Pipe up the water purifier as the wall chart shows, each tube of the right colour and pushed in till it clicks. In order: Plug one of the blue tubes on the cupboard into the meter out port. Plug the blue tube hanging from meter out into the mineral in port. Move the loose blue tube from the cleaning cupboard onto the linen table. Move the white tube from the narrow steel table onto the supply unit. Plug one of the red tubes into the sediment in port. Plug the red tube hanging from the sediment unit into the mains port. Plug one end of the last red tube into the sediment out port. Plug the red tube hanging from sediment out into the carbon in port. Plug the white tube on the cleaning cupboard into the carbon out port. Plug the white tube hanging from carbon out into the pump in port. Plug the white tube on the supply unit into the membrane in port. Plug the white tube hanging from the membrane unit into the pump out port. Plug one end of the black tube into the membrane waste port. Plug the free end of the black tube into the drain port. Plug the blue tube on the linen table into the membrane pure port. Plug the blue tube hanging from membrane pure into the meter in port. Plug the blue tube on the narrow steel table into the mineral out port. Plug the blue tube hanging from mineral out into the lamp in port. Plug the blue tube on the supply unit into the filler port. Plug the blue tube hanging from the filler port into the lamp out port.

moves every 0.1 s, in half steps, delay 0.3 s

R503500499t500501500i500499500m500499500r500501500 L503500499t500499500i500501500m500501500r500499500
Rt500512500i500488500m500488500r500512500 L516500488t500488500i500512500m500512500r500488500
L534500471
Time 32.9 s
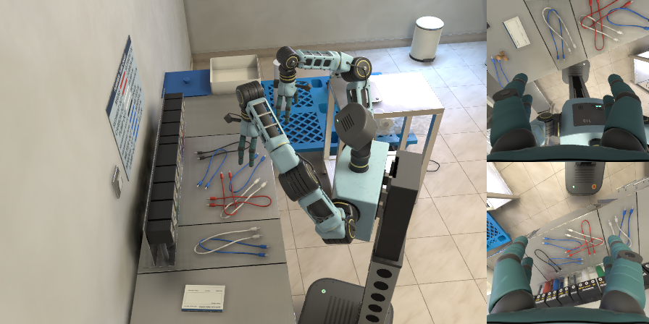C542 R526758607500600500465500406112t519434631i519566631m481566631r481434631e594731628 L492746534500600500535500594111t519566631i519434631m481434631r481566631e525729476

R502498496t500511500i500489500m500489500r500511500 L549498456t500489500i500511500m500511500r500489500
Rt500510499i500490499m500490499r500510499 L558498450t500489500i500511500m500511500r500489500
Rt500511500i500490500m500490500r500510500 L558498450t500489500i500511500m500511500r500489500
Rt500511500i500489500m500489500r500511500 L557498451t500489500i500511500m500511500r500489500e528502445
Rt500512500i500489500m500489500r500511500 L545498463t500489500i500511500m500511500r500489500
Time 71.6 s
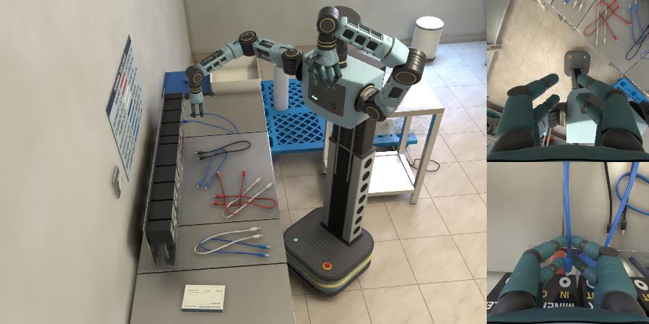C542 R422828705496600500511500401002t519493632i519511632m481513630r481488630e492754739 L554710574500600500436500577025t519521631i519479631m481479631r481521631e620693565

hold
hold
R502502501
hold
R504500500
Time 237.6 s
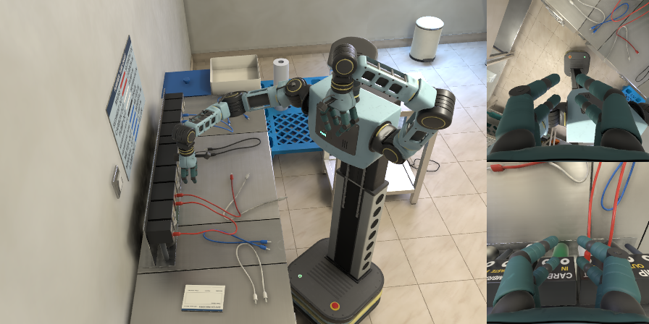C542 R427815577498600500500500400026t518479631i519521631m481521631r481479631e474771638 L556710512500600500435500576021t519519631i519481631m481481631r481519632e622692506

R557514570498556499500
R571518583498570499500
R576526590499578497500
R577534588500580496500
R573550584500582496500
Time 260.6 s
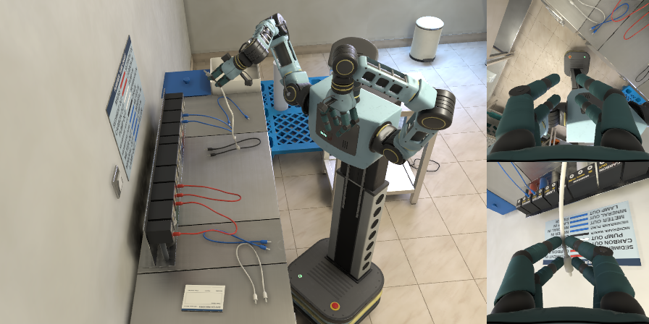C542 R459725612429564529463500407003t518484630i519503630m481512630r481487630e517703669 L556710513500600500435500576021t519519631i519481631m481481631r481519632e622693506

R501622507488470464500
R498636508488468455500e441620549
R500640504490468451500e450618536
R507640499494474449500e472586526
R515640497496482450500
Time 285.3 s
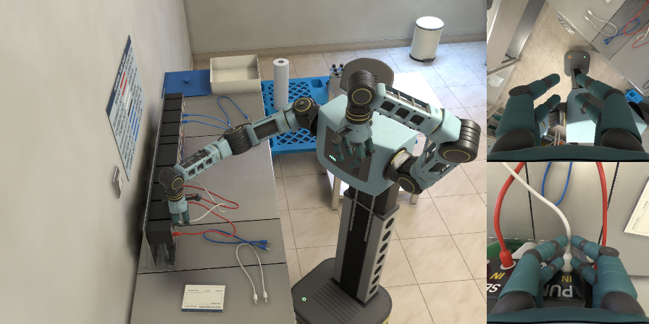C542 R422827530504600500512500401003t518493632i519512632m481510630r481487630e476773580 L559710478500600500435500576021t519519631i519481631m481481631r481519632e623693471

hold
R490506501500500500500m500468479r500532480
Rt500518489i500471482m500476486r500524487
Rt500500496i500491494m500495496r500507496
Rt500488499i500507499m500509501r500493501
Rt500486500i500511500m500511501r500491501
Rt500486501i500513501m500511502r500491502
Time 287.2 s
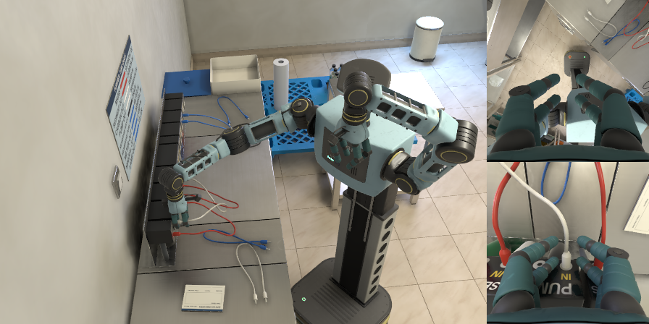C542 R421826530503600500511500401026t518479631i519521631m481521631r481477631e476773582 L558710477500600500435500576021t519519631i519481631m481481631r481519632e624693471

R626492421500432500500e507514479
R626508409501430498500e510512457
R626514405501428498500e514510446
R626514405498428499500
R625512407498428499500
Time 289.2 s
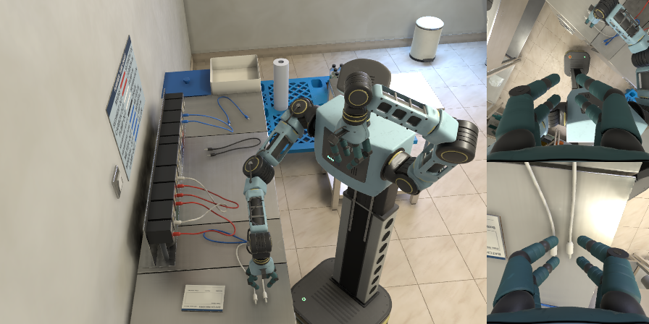C542 R495851476500600500599500514026t518479631i519521631m481521631r481479631e496786552 L558710477500600500435500576021t519519631i519481631m481481631r481519632e624693471

hold
R498500504
hold
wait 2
R505516503
R512532502
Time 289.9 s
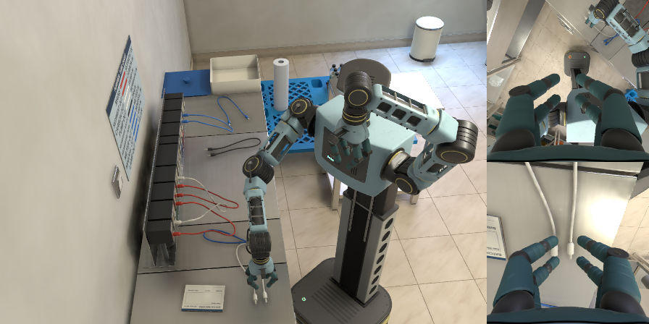C542 R494851476500600500599500514026t518479631i519521631m481521631r481479631e496786552 L558710477500600500435500576021t519519631i519481631m481481631r481519632e624693471

R512546502
R511548501498502499500
R505548503
R503546504
R501530503
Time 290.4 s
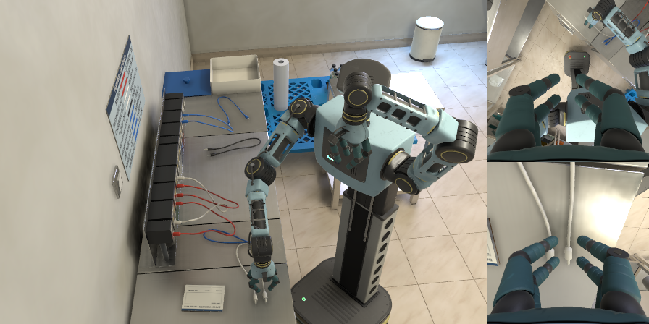C542 R496857476500600500599500514026t518479631i519521631m481521631r481479631e498788551 L558710477500600500435500576021t519519631i519481631m481481631r481519632e624693471

hold
R501506503
hold
hold
Rt500507500i500493500m500492500r500508500
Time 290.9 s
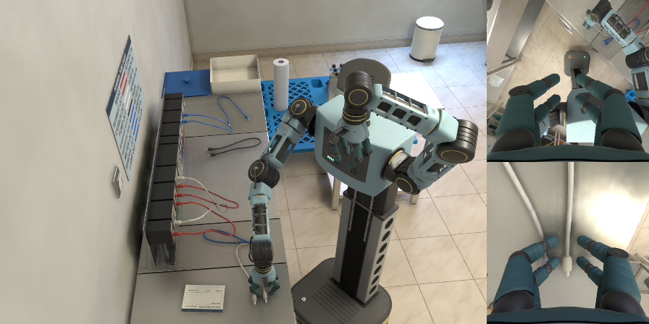C542 R496864476500600500599500513026t518479631i519521631m481521631r481479631e501790550 L558710478500600500435500576021t519519631i519481631m481481631r481519632e624692471

Rt500512500i500493501m500489498r500511498
Rt500512501i500494502m500489498
Rt500513499i500494501m500489497
Rt500507499i500493500m500489496r500505498
Rt500499499i500492499m500489496r500506498
Rt500493500i500492498r500508498
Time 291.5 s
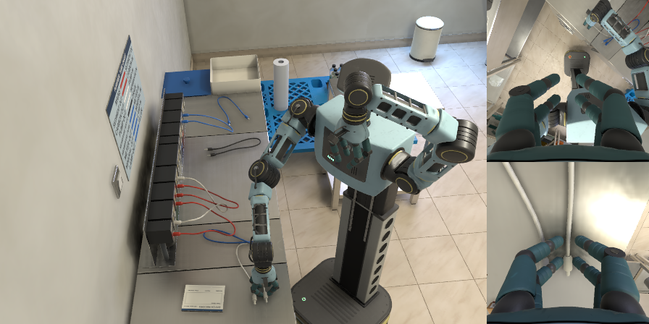C542 R496864476500600500599500513013t518488631i519517632m481514630r481486630e501790550 L558710478500600500435500576021t519519631i519481631m481481631r481519632e624693471

hold
hold
Rt500494500i500505500
Rt500491501i500508500r500507498
Rt500489501
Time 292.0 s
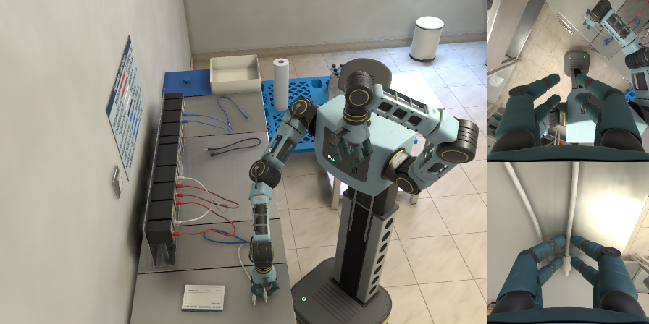C542 R497864476501600500599499513006t518489631i519511631m481511630r481485631e502790549 L558710478500600500435500576021t519519631i519481631m481481631r481519632e624693471

Rt500490501i500508500m500490496
Rt500504500i500496500m500503501r500499500
Rt500504500i500496500
Ri500496500
Rt500505500i500496500
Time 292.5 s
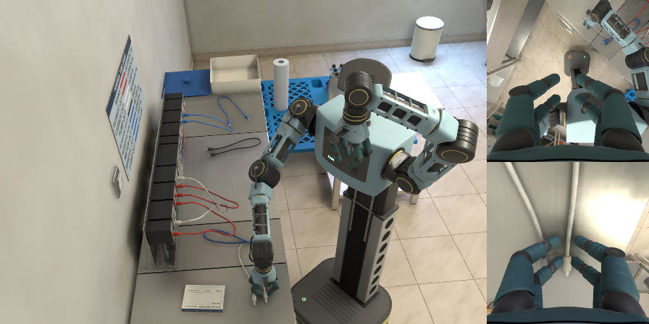C542 R497864476500600499599500513020t518480631i519517631m481512630r481486631e501790550 L558710478500600500435500576021t519519631i519481631m481481631r481519632e624693471

hold
Ri500496500m500501500
Rt500505500i500496500
Ri500496500
Rt500505500i500496500
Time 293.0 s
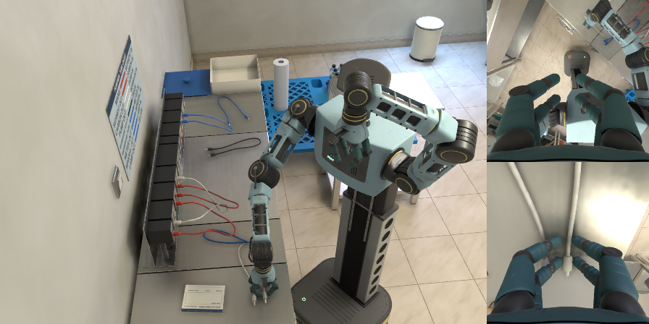C542 R496864475500600500599500513012t519484631i519513631m481515631r481485631e501790550 L558710478500600500435500576021t519519631i519481631m481481631r481519632e624693471

Rt500505500i500496500
Rt500505500i500495500
Rt500505500
Rt500506499i500500499
Rt500507499i500500499
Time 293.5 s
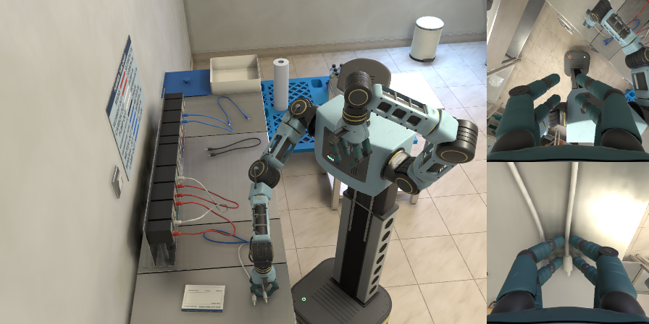C542 R496864476500600500599500513005t519488631i519509631m481515631r481485631e501790550 L558710478500600500435500576021t519519631i519481631m481481631r481519632e624693471

Rt500507499
Rt500507499
Rt500507499
Rt500507499i500498499
Rt500508499
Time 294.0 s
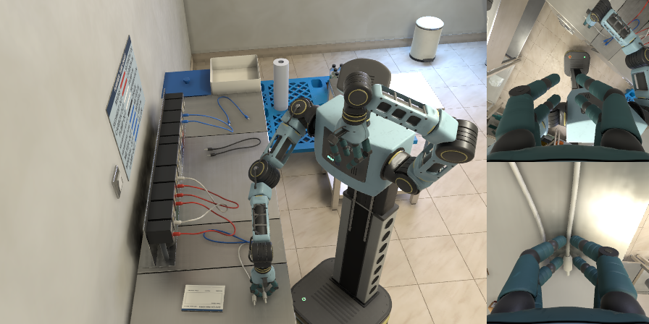C542 R496863475500600500599500513004t518491632i519511632m481515631r481485631e501790550 L558710478500600500435500576021t519519631i519481631m481481631r481519632e624693471

Rt500506497i500493497m500495499r500505499
Rt500510495i500484494m500488496r500513496
Rt500515492i500477489m500481492r500519492
Rt500516492i500477489m500482492r500518492
hold
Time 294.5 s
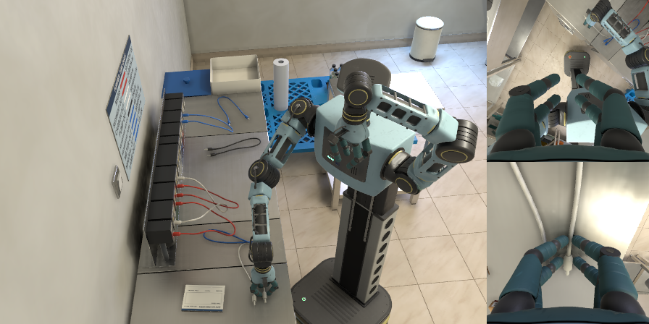C542 R496863476499600500599501513003t518494633i519513632m481515631r481485631e501790550 L558710478500600500435500576021t519519631i519481631m481481631r481519632e624693471

hold
R502472505
R497432505497502496500
R486386508495506497500e448470528
R479362513494510499500e441458532
R473350519492512498500
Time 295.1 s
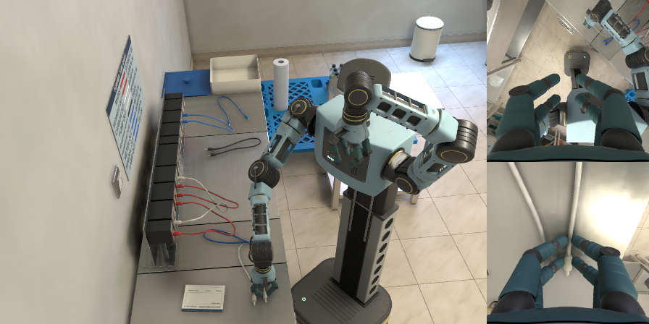C542 R496863476500600500599500513003t518493632i519512631m481513630r481488630e501790550 L558710478500600500435500576021t519519631i519481631m481481631r481519632e624693471

R469348519492516498500
R468348517488518498500
R470348513484522500500
R473346512475526500500
R475346509468530500500
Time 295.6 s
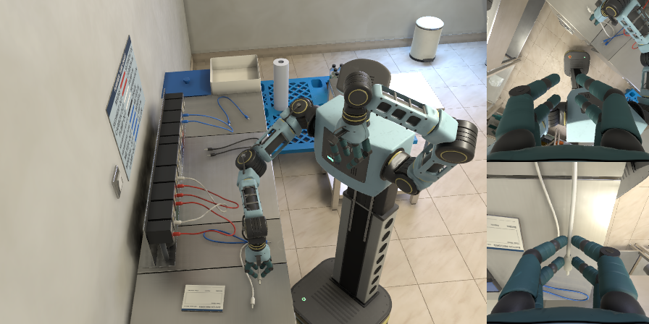C542 R491834478501600494600500505003t518493632i519512631m481513630r481488630e489782558 L558710478500600500435500576021t519519631i519481631m481481631r481519632e624693471

R476346510461532504500
R476344507458534506500
R477346505458534509500
R479346505457536511500
R480348503458536513500
